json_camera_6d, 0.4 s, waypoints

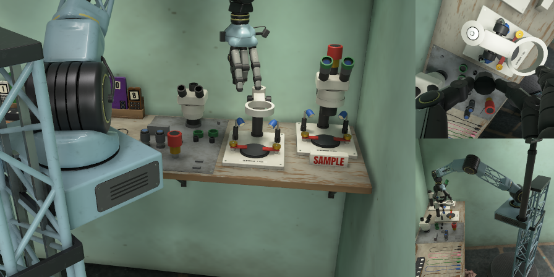R 102 -205 1532, 1 91 42, 27 40 -88, 33, tips 0 -29 175, 30 97 176, 0 27 178, -30 98 175. Base. Camera 717, -1 -90 -43
{"arm": {"position": [0.102, -0.205, 1.532], "rotation": [0.964, -0.116, 0.240, 0.267, 0.401, -0.876], "gripper": 0.033, "thumb": [0.000, -0.029, 0.175], "index": [0.030, 0.097, 0.176], "middle": [0.000, 0.027, 0.178], "ring": [-0.030, 0.098, 0.175]}, "base": [0.000, 0.000, 0.000]}

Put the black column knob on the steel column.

{"arm": {"position": [0.176, -0.223, 1.575], "rotation": [0.737, -0.288, 0.612, 0.676, 0.310, -0.668], "gripper": 0.018, "thumb": [0.000, -0.016, 0.172], "index": [0.030, 0.097, 0.176], "middle": [0.000, 0.006, 0.171], "ring": [-0.030, 0.094, 0.176]}, "base": [0.000, 0.000, 0.000]}
